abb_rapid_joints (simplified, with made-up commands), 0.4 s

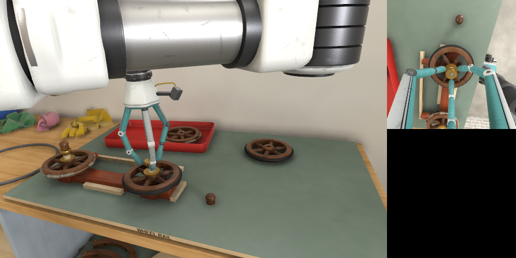R joints 89 56 -90 118 -92 89 83, 411 -179 105, 0 0 -100, -93 36 0, 37, tips 0 -25 199, 22 12 200, -21 12 200. Torso joints 376. Base. Camera -73 -492 415, 86 34 -38, 35 -94 -6
MoveAbsJ [89.1,56.1,-89.7,117.8,-92.3,89.4,82.7], v10, fine, tool0;
g_MoveTo 37.0;
Set_thumb [0.0,-24.6,199.0];
Set_index [22.1,12.5,199.8];
Set_middle [-21.5,12.4,199.6];
Set_torso [376.0];
Set_base [0.0,0.0,0.0];

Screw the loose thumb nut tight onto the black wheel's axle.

MoveAbsJ [90.0,56.1,-90.4,117.6,-91.8,89.0,23.6], v10, fine, tool0;
g_MoveTo 37.1;
Set_thumb [0.0,-24.8,198.9];
Set_index [22.2,12.7,199.7];
Set_middle [-21.6,12.4,199.5];
Set_torso [374.0];
Set_base [0.0,0.1,0.0];
